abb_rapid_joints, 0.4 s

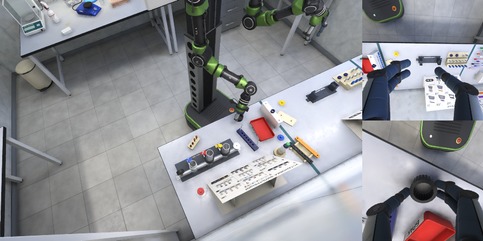R joints -20 -5 77 -40 -81 -73, 400 -180 32, 0 0 -100, -22 97 0, 49, tips 0 -33 145, 12 33 146, -12 34 146. L joints 5 -3 135 -38 -98 -129, 448 324 386, 19 5 -98, 34 93 12, 48, tips 0 33 145, 12 -32 147, -12 -32 146. Torso joints 831. Base. Camera 717 -824 1218, -42 25 -87, 66 74 -10
T_ROB_R: MoveAbsJ [-19.8,-4.7,77.0,-40.2,-80.6,-73.1], vmax, fine, tool0;
T_ROB_R: g_MoveTo 49.1;
T_ROB_R: Set_thumb [0.0,-33.1,145.1];
T_ROB_R: Set_index [11.5,32.6,146.5];
T_ROB_R: Set_middle [-11.5,33.7,146.5];
T_ROB_L: MoveAbsJ [4.7,-2.9,134.7,-37.8,-97.6,-129.1], vmax, fine, tool0;
T_ROB_L: g_MoveTo 48.3;
T_ROB_L: Set_thumb [0.0,33.4,145.4];
T_ROB_L: Set_index [11.5,-32.0,146.7];
T_ROB_L: Set_middle [-11.5,-32.2,146.1];
Set_torso [831.0];
Set_base [0.0,0.0,0.0];

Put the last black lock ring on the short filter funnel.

T_ROB_R: MoveAbsJ [-14.6,-9.0,89.2,-40.2,-83.3,-82.1], vmax, fine, tool0;
T_ROB_R: g_MoveTo 33.4;
T_ROB_R: Set_thumb [0.0,-20.9,142.8];
T_ROB_R: Set_index [11.5,21.6,144.4];
T_ROB_R: Set_middle [-11.5,21.7,144.4];
T_ROB_L: g_MoveTo 48.5;
T_ROB_L: Set_thumb [0.0,33.6,145.4];
T_ROB_L: Set_index [11.5,-32.4,146.8];
T_ROB_L: Set_middle [-11.5,-32.9,146.2];
Set_base [0.0,0.1,0.0];
